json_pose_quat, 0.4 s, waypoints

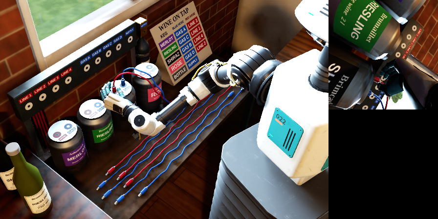R 217 -678 220, -44 -90 -2, 89 -44 11, 21, tips 15 29 124, 22 65 125, 4 64 125, -12 64 122, -28 65 110. Base. Camera 608 303 1187, -38 -58 -72, -85 53 1
{"arm": {"position": [0.217, -0.678, 0.220], "rotation": [0.400, 0.626, 0.346, -0.573], "gripper": 0.021, "thumb": [0.015, 0.029, 0.124], "index": [0.022, 0.065, 0.125], "middle": [0.004, 0.064, 0.125], "ring": [-0.012, 0.064, 0.122], "little": [-0.028, 0.065, 0.110]}, "base": [0.000, 0.000, 0.000]}

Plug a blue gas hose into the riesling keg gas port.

{"arm": {"position": [0.240, -0.627, 0.230], "rotation": [0.391, 0.675, 0.336, -0.528], "gripper": 0.022, "thumb": [0.015, 0.028, 0.124], "index": [0.021, 0.066, 0.125], "middle": [0.004, 0.066, 0.125], "ring": [-0.013, 0.066, 0.122], "little": [-0.027, 0.068, 0.109]}}
